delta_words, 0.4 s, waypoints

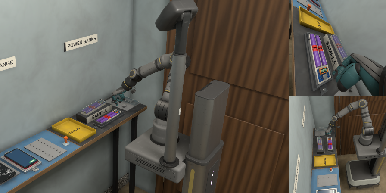R -121 887 1752, 0 100 4, -100 0 5, 0, tips 18 37 68, 15 40 104, 5 36 62. Base. Camera 953, 2 43 90, 100 -5 0

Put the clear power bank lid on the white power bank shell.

R right 23 up 5 away 96 tipaway 10 ccw 32 tipleft 2t501501500i499501500m500500500 B500500500
